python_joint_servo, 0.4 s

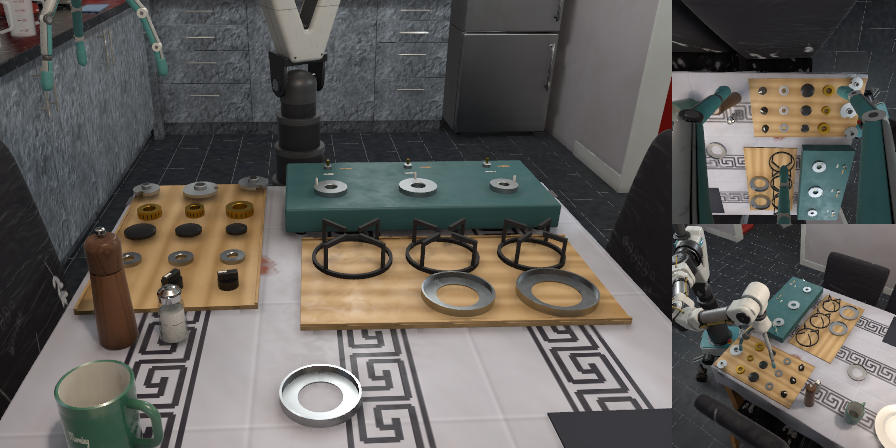R joints 104 77 -71 63 -102 117 44, 472 -632 341, 0 0 -100, -50 87 0, 175, tips 0 -95 200, 82 47 200, -82 47 200. Torso joints 320. Base. Camera 1468 -867 549, -75 50 -44, 56 83 1
arm.servo_j([1.815, 1.340, -1.244, 1.103, -1.778, 2.036, 0.766])
arm.gripper.move(0.175)
arm.move_thumb(0.000, -0.095, 0.200)
arm.move_index(0.082, 0.047, 0.200)
arm.move_middle(-0.082, 0.047, 0.200)
torso.move(0.320)
base.move(0.000, 0.000, 0.000)

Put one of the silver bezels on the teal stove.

arm.servo_j([1.683, 1.400, -1.272, 1.174, -1.705, 1.895, 0.790])
arm.gripper.move(0.141)
arm.move_thumb(0.000, -0.075, 0.200)
arm.move_index(0.065, 0.038, 0.200)
arm.move_middle(-0.064, 0.038, 0.200)
